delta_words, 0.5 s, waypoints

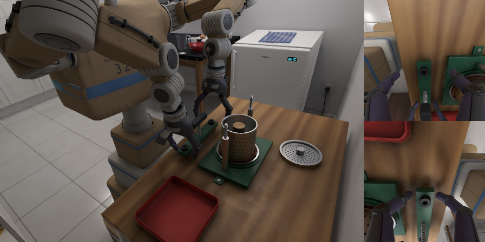R -29 434 495, 10 98 14, -80 0 60, 50, tips 0 -34 146, 0 33 146. L 68 406 629, -11 98 -14, 81 0 -59, 106, tips 0 61 146, 0 -61 147. Base. Camera 459, -5 54 84, 100 9 0

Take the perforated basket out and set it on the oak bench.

R right 0 tipaway 0 open 1t500500501i500500500 L right 8 up 105 near 19 tipnear 1 ccw 9 tipleft 1 open 2t500501500i500499500 B500500500
